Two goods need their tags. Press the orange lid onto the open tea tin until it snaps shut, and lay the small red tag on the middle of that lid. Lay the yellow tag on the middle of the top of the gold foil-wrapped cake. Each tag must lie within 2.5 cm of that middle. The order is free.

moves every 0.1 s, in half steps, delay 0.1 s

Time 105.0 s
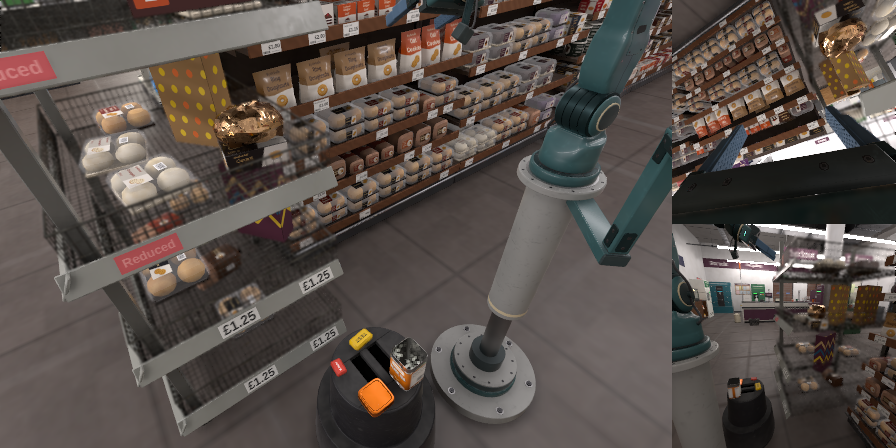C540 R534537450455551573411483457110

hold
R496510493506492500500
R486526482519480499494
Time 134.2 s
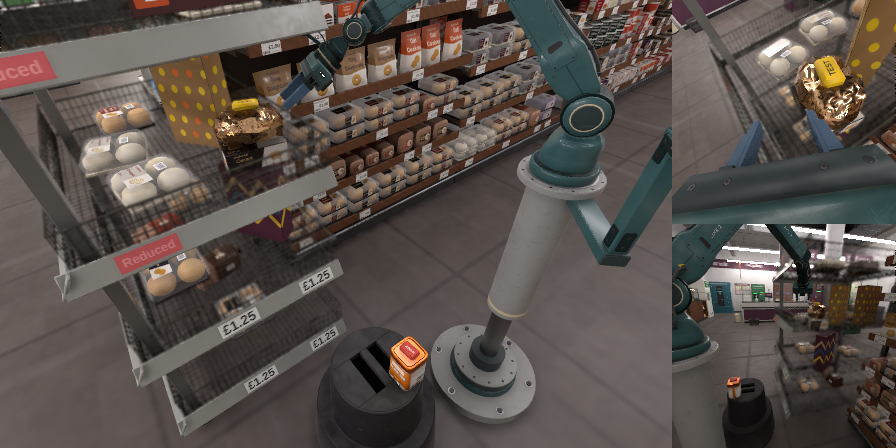C540 R462580463422560485481500598061

R527502482
hold
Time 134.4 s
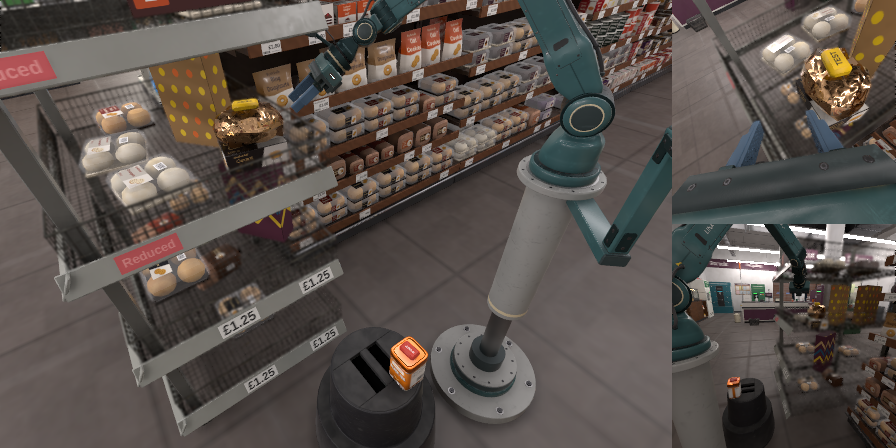C540 R466580461422560485481500598061

hold
hold
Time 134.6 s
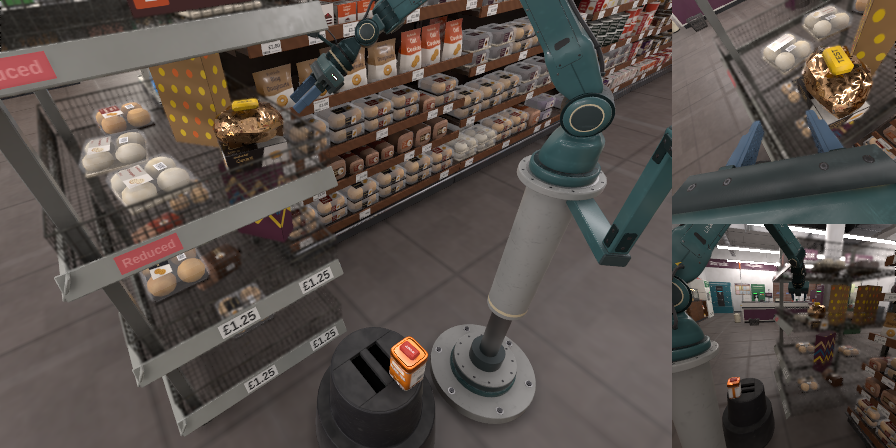C540 R467580460422560485481500598061

hold
hold
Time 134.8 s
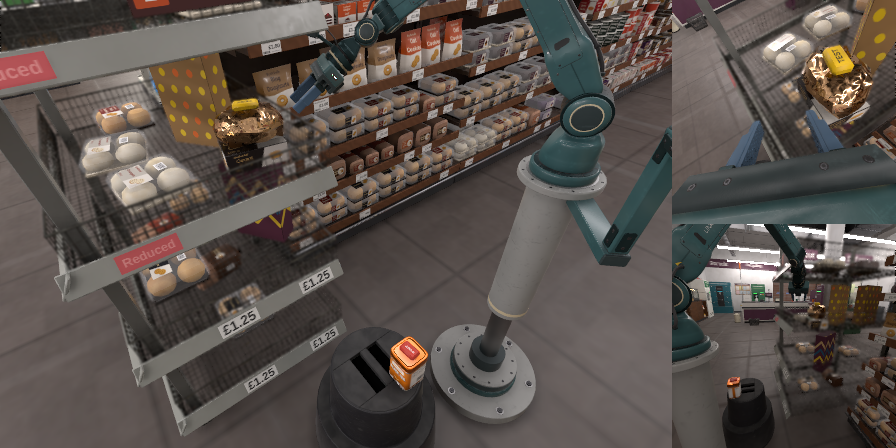C540 R467580460422561484480500598061

hold
hold
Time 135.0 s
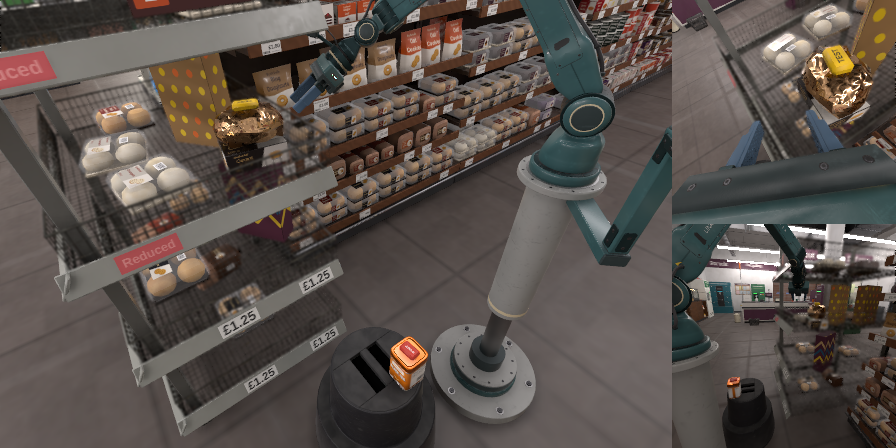C540 R467580460422561484480500598061

hold
hold
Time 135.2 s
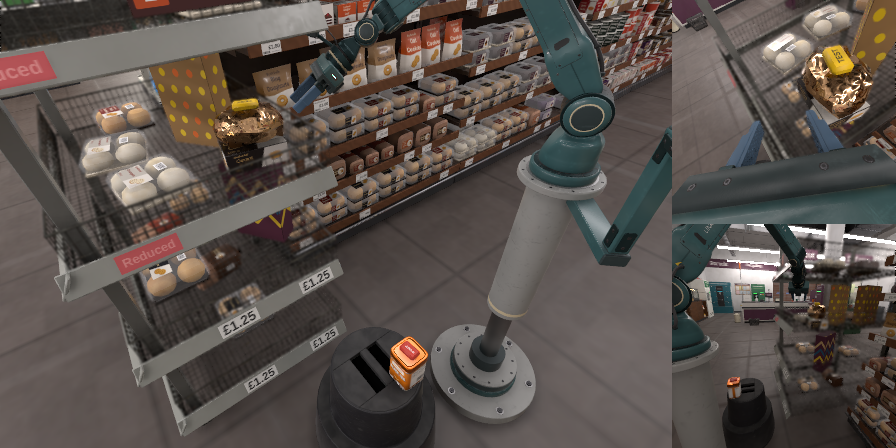C540 R467580460422561484480500598061

done
